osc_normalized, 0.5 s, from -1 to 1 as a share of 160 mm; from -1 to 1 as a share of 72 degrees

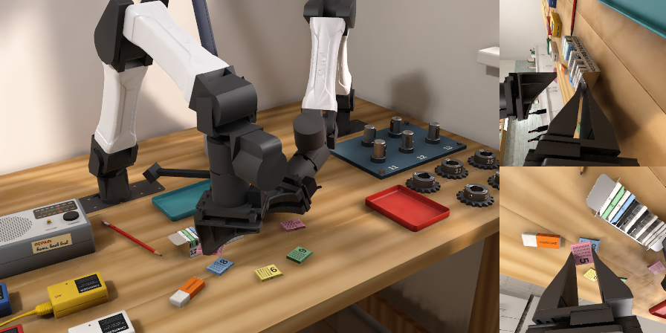R 396 -261 854, -3 5 -100, -70 71 5, 27. L 312 -146 832, 26 -88 -40, -9 39 -92, 6. Camera 1063 -596 1347, -76 48 -44, 54 84 -3

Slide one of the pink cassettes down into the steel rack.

[-0.468, -0.185, -0.009, 0.025, 0.014, -0.360, 0.35, 0.000, -0.002, 0.000, 0.000, 0.000, 0.000, 0.93]
